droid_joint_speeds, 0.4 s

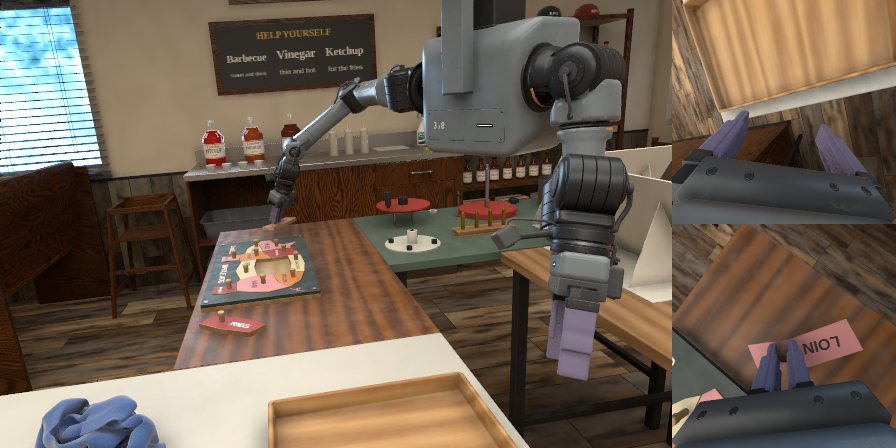R joints 81 107 -120 80 -34 -9 -48, 197 -826 68, 17 -39 -90, -92 -39 0, 14. L joints 6 6 26 121 17 -108 86, 434 467 172, 34 13 -93, -73 -59 -35, 94. Torso joints 456. Base. Camera 911 740 487, -51 -82 -26, -83 55 -7

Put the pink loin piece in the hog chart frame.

[0.02, 0.22, 0.27, 0.72, -0.25, -0.35, -0.08, 1.00, -0.01, -0.01, 0.00, 0.00, 0.00, 0.01, 0.00, 0.00, 0.003, 0.000, 0.000, 0.000]
